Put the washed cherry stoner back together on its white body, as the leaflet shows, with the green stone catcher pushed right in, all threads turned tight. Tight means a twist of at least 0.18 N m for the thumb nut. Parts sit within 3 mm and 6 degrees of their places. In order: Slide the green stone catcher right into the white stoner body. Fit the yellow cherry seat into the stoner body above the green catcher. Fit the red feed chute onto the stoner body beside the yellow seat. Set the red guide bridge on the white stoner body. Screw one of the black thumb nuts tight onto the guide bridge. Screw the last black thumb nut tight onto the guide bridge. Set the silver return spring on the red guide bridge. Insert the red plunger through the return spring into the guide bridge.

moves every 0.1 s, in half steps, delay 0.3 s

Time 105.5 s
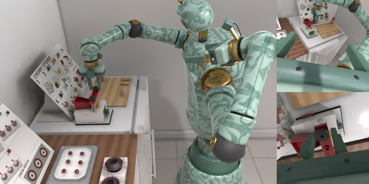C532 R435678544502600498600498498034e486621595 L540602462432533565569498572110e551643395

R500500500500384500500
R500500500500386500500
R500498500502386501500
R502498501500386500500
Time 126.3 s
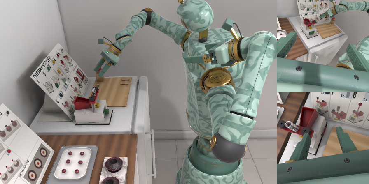C532 R436665564433569471462501592056e505620642 L540602462432533565569498572110e551643395

R492524624501540503500e543518539
R491528626501540503500e541516533
R492530624501540503500
R490534621502540501500
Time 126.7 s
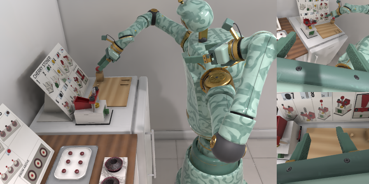C532 R435670592427568494493501600056e516626654 L540602462432533565569498572110e551643395

R490536617502538501500
R490534600502536501500
R491532576501532503500
R494518541501520503500
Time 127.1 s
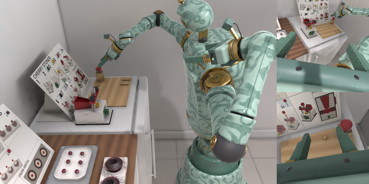C532 R433676614427567512517501599056e522629659 L540602462432533565569498572110e551643395

hold
hold
hold
R500500500
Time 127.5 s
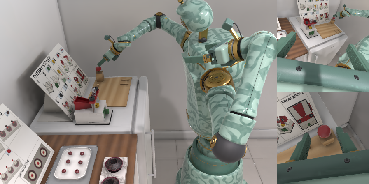C532 R431681628430566526535501594056e524633660 L540602462432533565569498572110e551643395

R498502499
R492518503e491498494
R485534505
R481542505498500499500
R481542503
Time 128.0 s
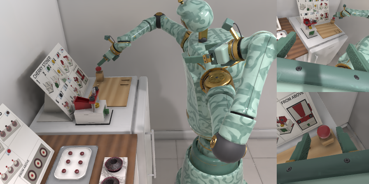C532 R431681628430566526535501594056e523633660 L540602462432533565569498572110e551643395

R486532503
R490524503500498500500
R495514502
R497508501
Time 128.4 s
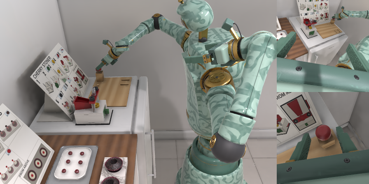C532 R428689629430567526535501594056e520634659 L540602462432533565569498572110e551643395

hold
hold
R502498501500500500460
R502498501500500500460
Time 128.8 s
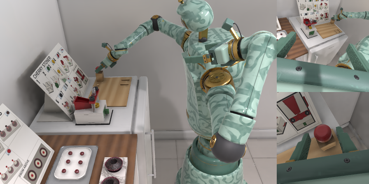C532 R426693629430567525535501594056e519636658 L540602462432533565569498572110e551643395

R502498501500500500460
R500498500500500500490
R500498500500500500490
R500500500500500500490
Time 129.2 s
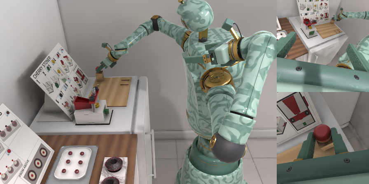C532 R426693629430567525535501594034e519636658 L540602462432533565569498572110e551643395

R502500501
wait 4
R500480500
R500458500
R500438500
R500432500
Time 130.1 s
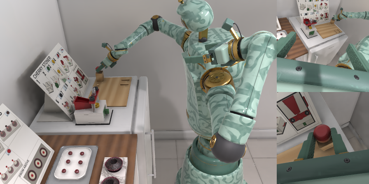C532 R426693629430567525535501594034e519636658 L540602462432533565569498572110e551643395

R501430498e506472500
R501436492e504474500
R503446465502484501500e504476495
R504456437500470500500
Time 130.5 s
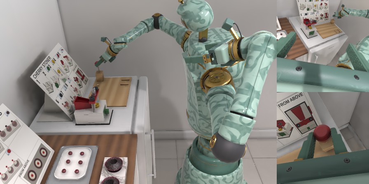C532 R426680629430567525534501594034e521631659 L540602462432533565569498572110e551643395

R505460416499462502500
R508462404499458502500
R510464400500458500500
R510464399500458500500
